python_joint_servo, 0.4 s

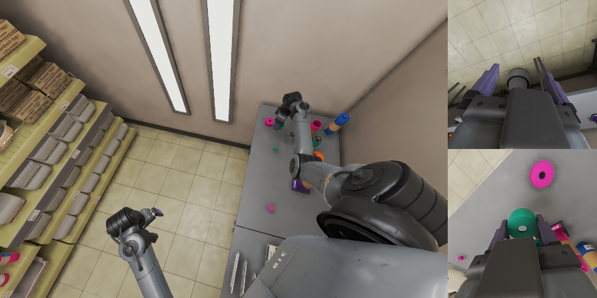R joints 12 19 54 65 -29 -87 -32, 347 -656 954, 1 0 -100, 8 -100 1, 58. L joints 2 1 -13 101 5 -102 8, 432 167 1009, 0 0 -100, 0 -100 0, 94. Torso joints 666. Base. Head -46 65. Camera 202 -43 1777, 29 -30 -91, -72 -70 0
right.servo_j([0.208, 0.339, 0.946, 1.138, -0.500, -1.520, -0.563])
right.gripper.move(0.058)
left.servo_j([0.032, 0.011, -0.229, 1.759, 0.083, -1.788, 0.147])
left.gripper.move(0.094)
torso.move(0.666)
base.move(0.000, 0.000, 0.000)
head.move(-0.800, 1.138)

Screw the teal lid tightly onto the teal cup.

right.servo_j([0.222, 0.287, 1.300, 1.336, -0.931, -1.745, -1.033])
right.gripper.move(0.054)
head.move(-0.798, 1.137)
